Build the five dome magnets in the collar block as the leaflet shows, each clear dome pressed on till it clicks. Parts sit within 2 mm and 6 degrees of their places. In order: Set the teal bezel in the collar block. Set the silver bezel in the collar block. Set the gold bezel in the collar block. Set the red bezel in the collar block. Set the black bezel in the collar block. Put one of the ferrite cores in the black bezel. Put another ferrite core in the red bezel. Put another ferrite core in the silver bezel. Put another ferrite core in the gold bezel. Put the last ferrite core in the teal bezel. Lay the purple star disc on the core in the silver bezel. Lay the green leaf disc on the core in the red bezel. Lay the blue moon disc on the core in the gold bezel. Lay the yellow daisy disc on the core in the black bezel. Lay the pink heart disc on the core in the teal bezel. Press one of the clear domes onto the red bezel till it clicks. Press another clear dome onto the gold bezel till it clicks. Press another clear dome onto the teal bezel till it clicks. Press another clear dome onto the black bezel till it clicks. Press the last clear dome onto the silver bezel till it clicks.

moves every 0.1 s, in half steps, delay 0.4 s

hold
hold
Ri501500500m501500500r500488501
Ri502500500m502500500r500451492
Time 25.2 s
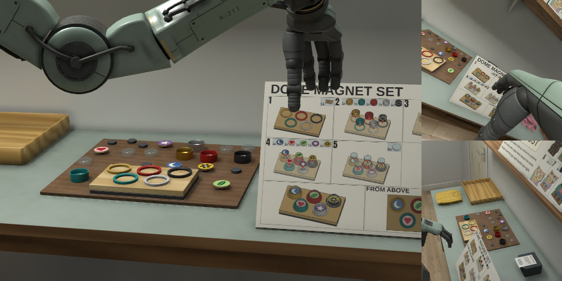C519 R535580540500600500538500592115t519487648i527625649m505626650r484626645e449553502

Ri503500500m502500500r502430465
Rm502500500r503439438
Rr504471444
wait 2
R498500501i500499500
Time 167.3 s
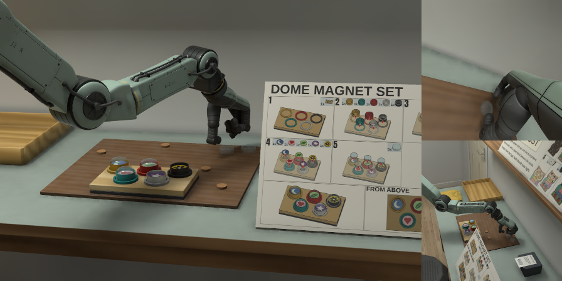C519 R504649677499600499562501578026t522525629i522587631m508552589r487549579e430595588

R498510501
R496516502t500502500i500498500
R496516502t500505500i501495500
R499510503t500505500
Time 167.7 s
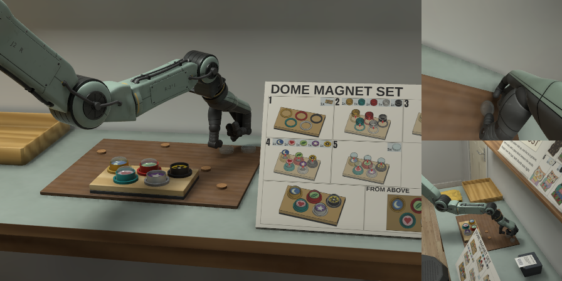C519 R504651677500600500562500578026t522525629i522587631m508552589r487549579e430595588

R500506500t500504500i501495500
Ri501495500
Rt500502500i500495500
Rt500499499i500499499
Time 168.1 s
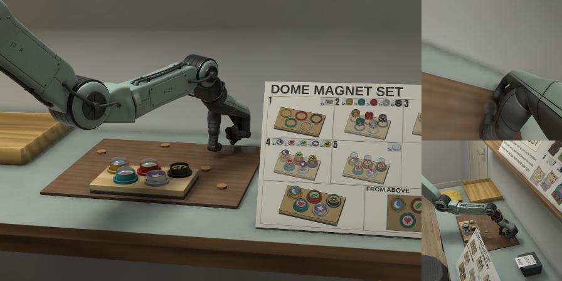C519 R504654677500600500563500578023t522526629i522585631m508552589r487549579e430595588

Rt500502499i500497498m500500498r500500498
Rt501505498i501494497m500499496r500500496
R500498500t501506498
R499488498t500508497i501492497m500500496r500500497
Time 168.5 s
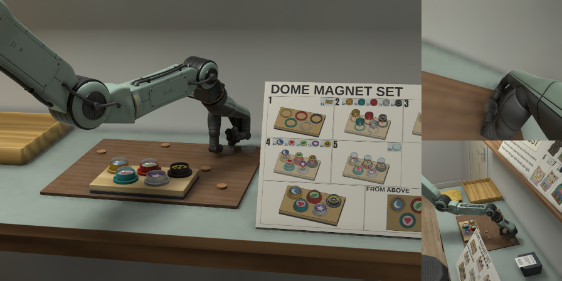C519 R504654677500600500562500578018t522529629i523580631m508552589r487549579e430595588

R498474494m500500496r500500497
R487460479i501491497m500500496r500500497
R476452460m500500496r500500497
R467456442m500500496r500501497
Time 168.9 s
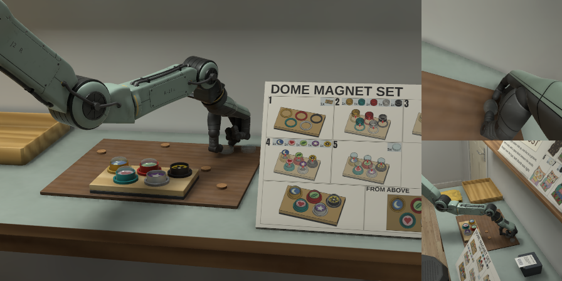C519 R504654677500600500563500578017t523530629i523580630m508552587r487549577e430595588

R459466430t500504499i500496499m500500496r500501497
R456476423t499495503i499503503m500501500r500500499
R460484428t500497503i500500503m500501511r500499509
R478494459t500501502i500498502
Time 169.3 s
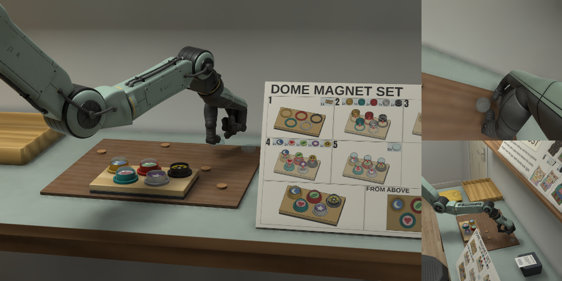C519 R501646673501600500563499578009t523535627i524574628m508552581r487549573e427599584

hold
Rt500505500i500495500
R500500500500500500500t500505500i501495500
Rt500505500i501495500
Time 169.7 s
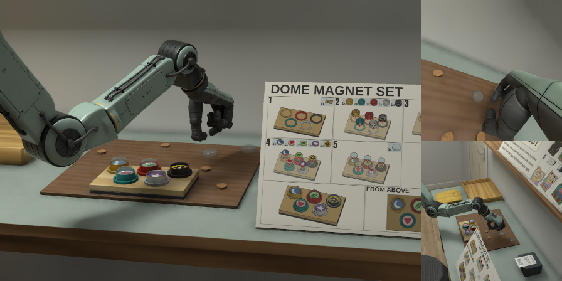C519 R492640657501600501563499578009t522534628i524573630m508552581r487549572e418609573

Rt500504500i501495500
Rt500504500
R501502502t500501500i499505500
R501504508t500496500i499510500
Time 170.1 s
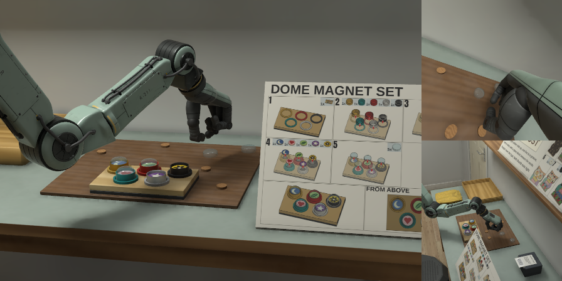C519 R492640655500600501563499578001t522540629i525568631m508553590r487549579e418610572

R503506516498500501500t500492500i498513500
R505508533498502501500t500489500i498512500
R508512549t500489500i498511500
R506520556500504500500t500489500i499511500
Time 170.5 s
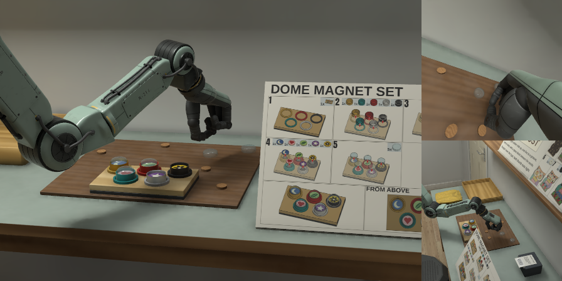C519 R492640655501600501563499578000t522544629i525564631m508553590r487549579e417610572

R508528553t500492500
R506534539
R503534523502502499500
R499526509
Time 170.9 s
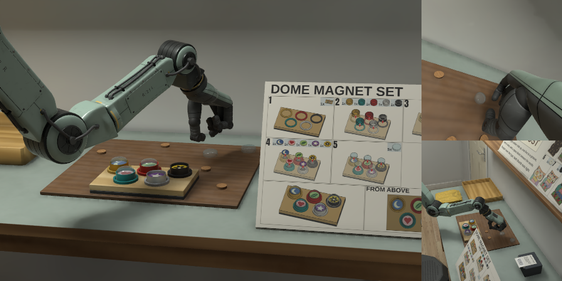C519 R493642662500600500563500577014t522533629i523580631m508553590r487549579e420607577

R499516503
hold
R500504500
hold
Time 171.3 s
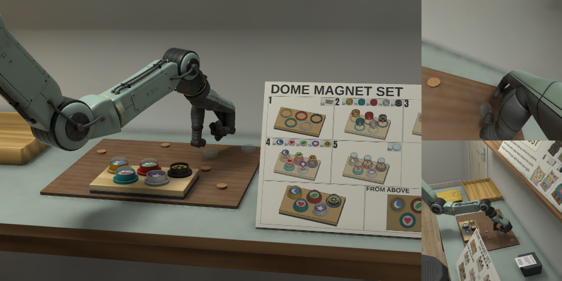C519 R494649671499600499565501576025t522526629i523587631m508553590r487549579e422603582

hold
R499506498
R497514497t500502500i500498500
R497514497t500505500i500495500
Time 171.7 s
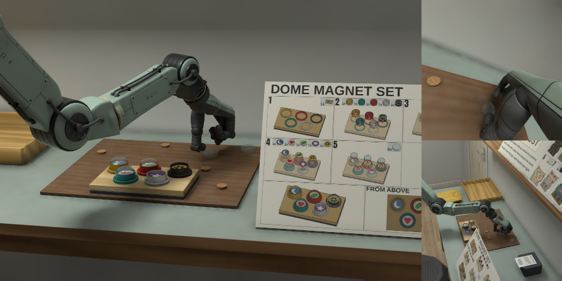C519 R494651672500600500565500576025t522526629i523587631m508553590r487549579e421604582

R500510500i500495500
R500506500t500504500i501495500
Ri501495500
Ri501495500
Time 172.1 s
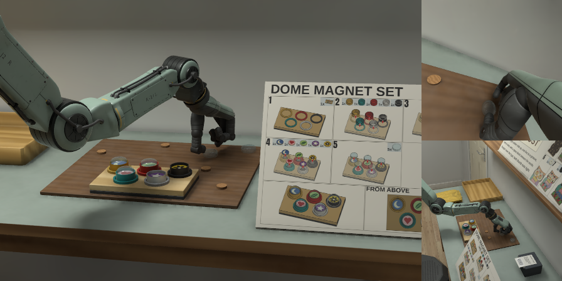C519 R494653671500600500565500576025t522526629i523587631m508553590r487549579e421604582

Rt500498499i500498499
R500500500t500502498i500496498m500500498r500500498
Rt501506497i501495497m500499496r500500496
R500498500i501494498
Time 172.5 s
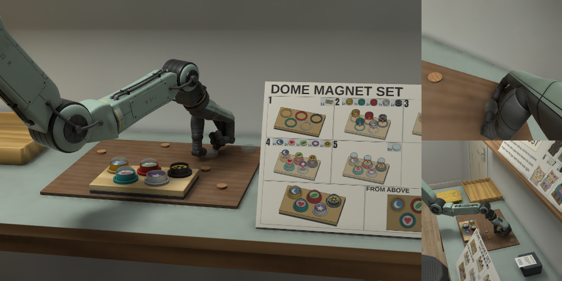C519 R494654671500600500565500576018t522530629i523581631m508553590r487549579e421604581

R500486500t500508498i501492497m500500496r500500496
R498472494t500507498i501491497m500500496r500500497
R490456476m500500496r500500497
R480446454m500500496r500501497
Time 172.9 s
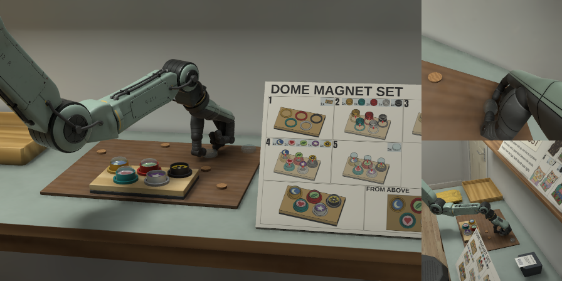C519 R494654671500600500565500576018t522529629i523580631m508553589r487549578e421604581

R474450433
R467464416m500500496r500501497
R463478409
R463486409m500500497r500501497
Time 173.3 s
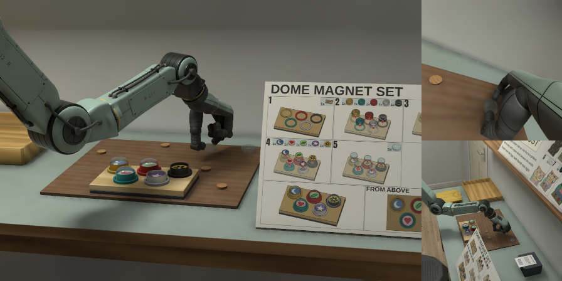C519 R493649669500600500565500576017t523530629i523581631m508552583r487549573e420605580

R465494408
R464500411m500501498r500501498
R470506424
R476510439
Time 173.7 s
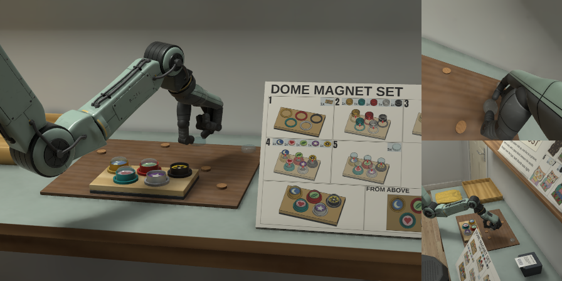C519 R486640652501600501565499576017t523530629i523581631m508552578r487550570e413613569

R485514461
R493514479
R497508493
R499502498
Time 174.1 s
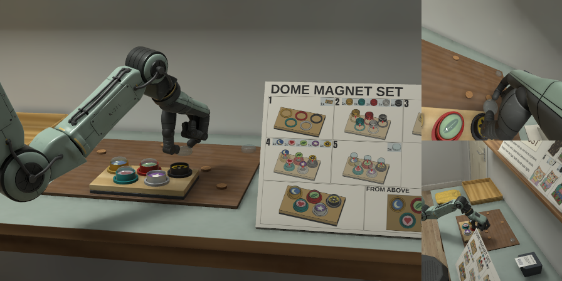C519 R478639633501600501565499576017t523530629i523581631m508553576r487551567e403619556

hold
hold
R500506500
R501512497
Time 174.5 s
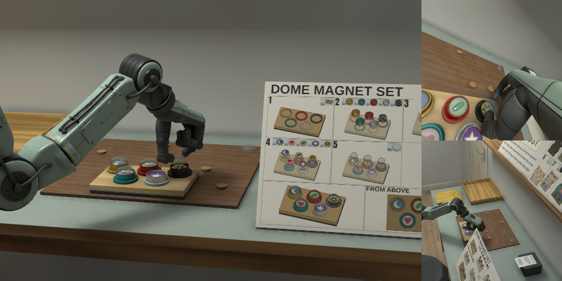C519 R476642627500600500565500576018t523530629i523581631m508553576r487551567e400621552

R501512497
R500512500
R500516500
R500518500
R499522498
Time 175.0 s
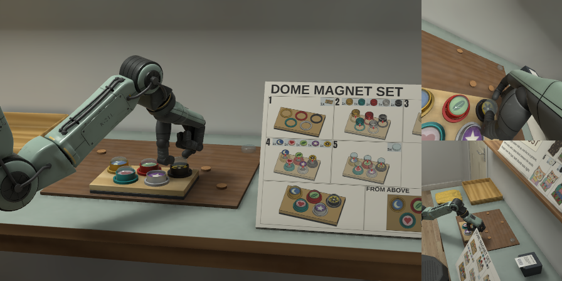C519 R476643627500600500565500576018t523530629i523581631m508553576r487551567e399621552

R499528498
hold
R498522501
R501512502
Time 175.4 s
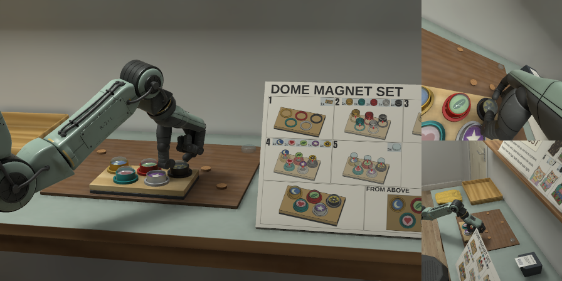C519 R476645627500600500565500576018t523530629i523581631m508553576r487551567e399621551

R501502502
R501496502
R501492502
R500492500
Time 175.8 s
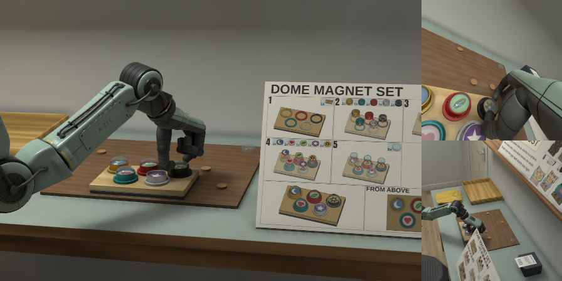C519 R476646627501600501565499576018t523530629i523581630m508553576r487551567e398621551

hold
hold
R500498500
Rt500506498i501494498
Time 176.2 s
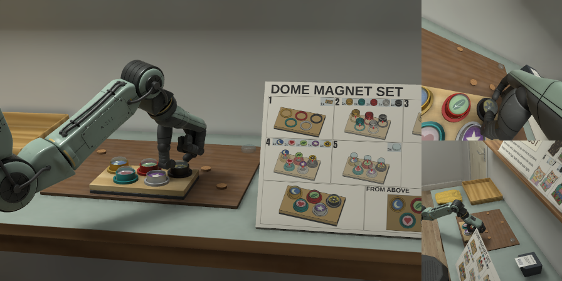C519 R476645627500600500565500576018t523530629i523580631m508553576r487551567e399621552

R500502500t500502499i500498499
R500504500t500499500i500501500
hold
Rt500498500i500501500
Rt500497500i500504500m500499504r500499504
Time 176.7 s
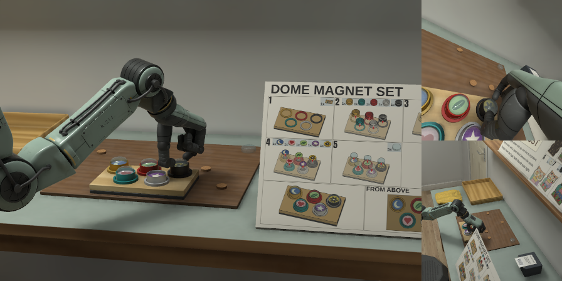C519 R476644627500600500565500576018t523530629i523580631m508553576r487551567e399621552

Ri500505500m500499508r500498507
Rm500499510r500497508
R501498502t500500499i500501499r500499507
R504488505t499498499i499502499m499500506r500499505
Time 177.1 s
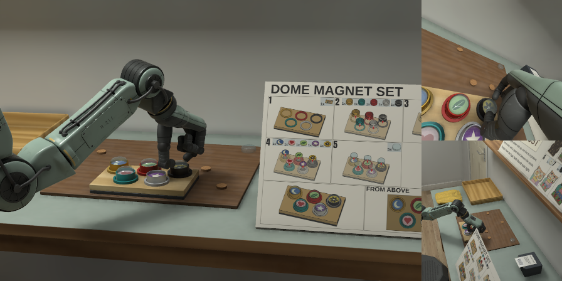C519 R476645627500600500565500576019t523529629i523581631m508553576r487551567e399621551

R513478514r500500504
R531474537
R550476561500498500500
R563480575
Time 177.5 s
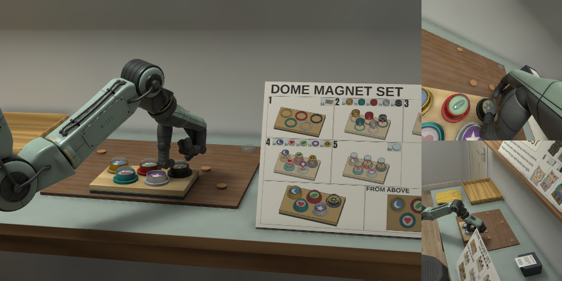C519 R477644627500600500565500576023t523527629i523585630m508552586r487548577e399621552

R567488580
R567496580
R567500580501498497500
R563506577
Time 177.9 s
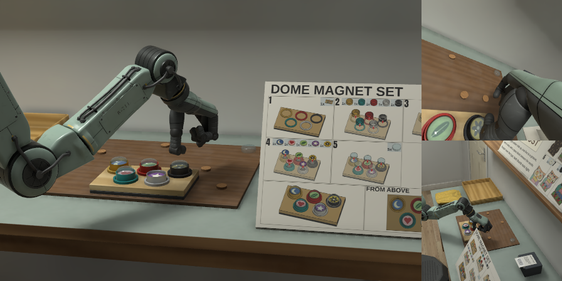C519 R485639637500600500564500576026t522525628i522587630m507552589r487548580e408617559

R562510574
R555514563
R547518554
R542522552502498499500
